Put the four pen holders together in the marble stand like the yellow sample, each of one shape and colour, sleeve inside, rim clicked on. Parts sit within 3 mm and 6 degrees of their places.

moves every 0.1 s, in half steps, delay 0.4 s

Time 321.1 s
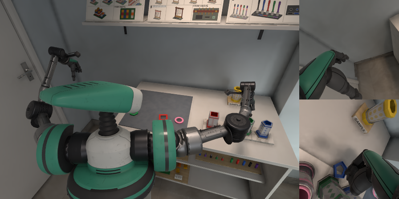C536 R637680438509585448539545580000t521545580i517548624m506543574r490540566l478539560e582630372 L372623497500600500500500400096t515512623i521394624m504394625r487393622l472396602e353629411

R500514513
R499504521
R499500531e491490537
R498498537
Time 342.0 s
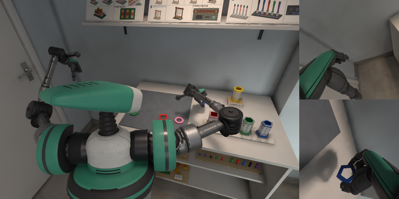C536 R584677478555582489525497597033t515513624i515579625m506544563r490541557l478541552e579628381 L372623497500600500500500400096t515512623i521394624m504394625r487393622l472396602e353629411

R550482480508514524500
R549482478508516524500
R547482476507516525500
R549482475508516524500
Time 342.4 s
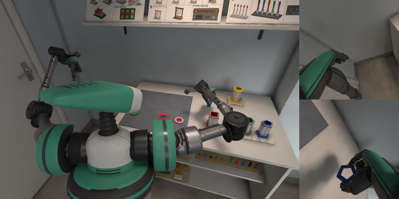C536 R594674474538592488536497593034t515513624i515579625m506545562r490543556l478541551e581629374 L372623497500600500500500400096t515512623i521394624m504394625r487393622l472396602e353629411

R548484471511518521500
R547484469515518519500
R546484468516518518500
R546484465517518515500
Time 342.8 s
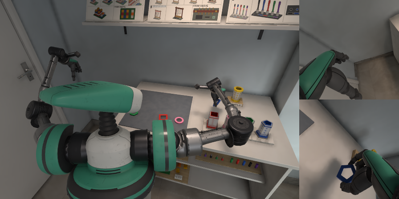C536 R602671470522597490545499589034t515513624i515579625m506545562r490543556l478541551e582630368 L372623497500600500500500400096t515512623i521394624m504394625r487393622l472396602e353629411

R545484460517520515500
R544486459517520515500e498520461
R545486460518520517500e498522464
R544486462518520517500e496524465
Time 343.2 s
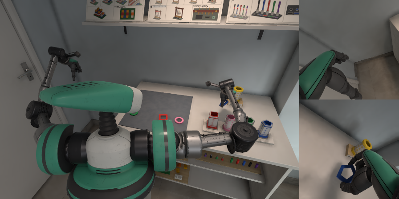C536 R612668463506600500558497582034t515513624i515579625m506545562r490543556l478541551e583631361 L372623497500600500500500400096t515512623i521394624m504394625r487393622l472396602e353629411

R544484462518518517500
R542486460517518515500
R542488460517520515500
R542488460517520515500
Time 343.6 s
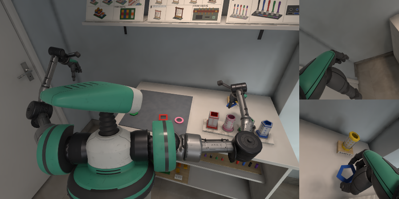C536 R621665455495599513569494572034t515513624i515579625m506545562r490543556l478541551e583635353 L372623497500600500500500400096t515512623i521394624m504394625r487393622l472396602e353629411

R542488460518518517500
R542486460518518517500
R541488458517520515500
R540490457517520515500
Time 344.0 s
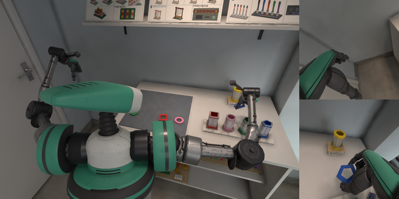C536 R630662447487596526579494561034t515513624i515579625m506545562r490543556l478541551e582639346 L372623497500600500500500400096t515512623i521394624m504394625r487393622l472396602e353629411

R539492455517518515500e493522480
R538496451515518513500
R536498445516516511500
R537502436513514507500
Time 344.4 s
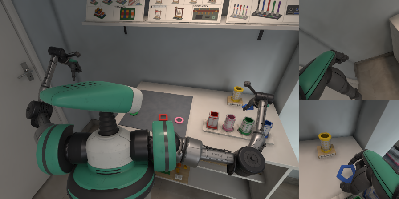C536 R638660439481589541587497549034t515513624i515579625m506545562r490543556l478541551e581642341 L372623497500600500500500400096t515512623i521394624m504394625r487393622l472396602e353629411

R535506430514514505500
R530510434511512504500
R525510443510508503500e485526477
R518510458507504502500
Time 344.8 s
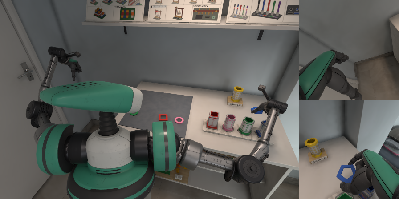C536 R645659429479582553593500537034t515513624i515579625m506545562r490543556l478541551e579646335 L372623497500600500500500400096t515512623i521394624m504394625r487393622l472396602e353629411

R514510472
R506506485
hold
hold
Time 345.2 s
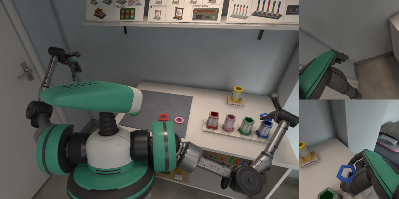C536 R651661416481577561595500530034t515513624i515579625m506545562r490543556l478541551e576651329 L372623497500600500500500400096t515512623i521394624m504394625r487393622l472396602e353629411

hold
R503506500501500502500t502513499
R503514500502498503500
R503516500502498503500
R502514499
